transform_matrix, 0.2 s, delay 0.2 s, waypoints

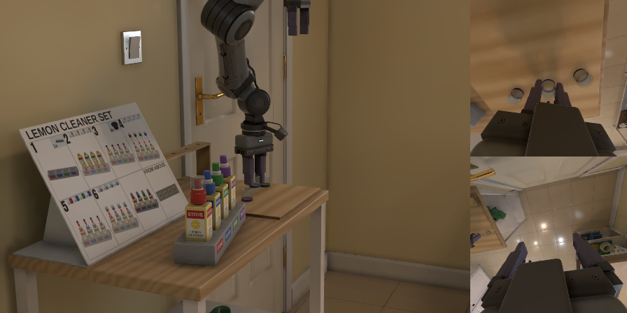R 348 -394 410, 0 0 -100, 0 -100 0, 94. L 276 131 44, 0 0 -100, -40 -91 0, 28. Base. Camera -477 1834 505, 42 -88 -21, -90 -43 -1
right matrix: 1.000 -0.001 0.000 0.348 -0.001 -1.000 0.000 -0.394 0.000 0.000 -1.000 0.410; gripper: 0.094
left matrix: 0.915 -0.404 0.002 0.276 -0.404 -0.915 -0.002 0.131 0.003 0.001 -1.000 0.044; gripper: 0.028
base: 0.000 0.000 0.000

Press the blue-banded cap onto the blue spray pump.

right matrix: 1.000 -0.001 0.000 0.348 -0.001 -1.000 0.000 -0.394 0.000 0.000 -1.000 0.409
left matrix: 0.918 -0.397 0.001 0.261 -0.397 -0.918 0.001 0.216 0.000 -0.001 -1.000 0.146; gripper: 0.018
